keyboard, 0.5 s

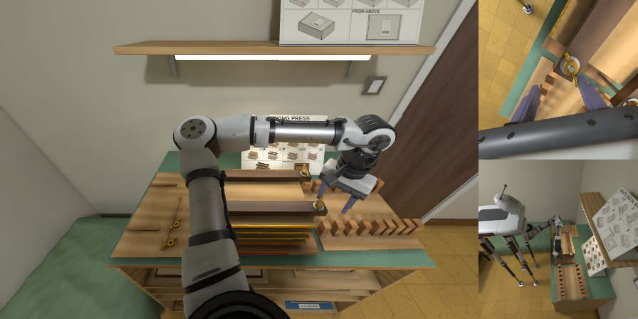R 271 401 301, -1 100 -1, -71 0 70, 61. Base. Head 0 39. Camera 612, 0 63 78, 100 0 0

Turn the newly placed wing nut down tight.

> a13 s38 q16 x1
